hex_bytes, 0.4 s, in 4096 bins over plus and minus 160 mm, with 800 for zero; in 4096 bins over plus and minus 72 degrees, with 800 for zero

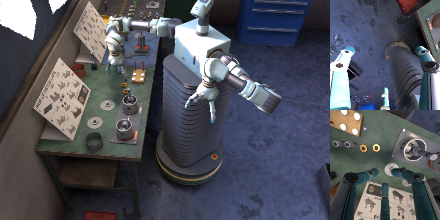R -264 1179 1382, -1 100 0, -24 0 -97, 36, tips 0 -26 146, 22 13 146, -23 13 146. L 204 1005 946, 0 100 0, -99 0 15, 142, tips 0 82 147, 71 -41 147, -71 -41 147. Base. Camera 1390, 1 73 68, 100 -2 0

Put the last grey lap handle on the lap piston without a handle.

47A61088A80A805CD8BE4800800800800800800800800800800800800800800800000800800800800800800800800800800800800
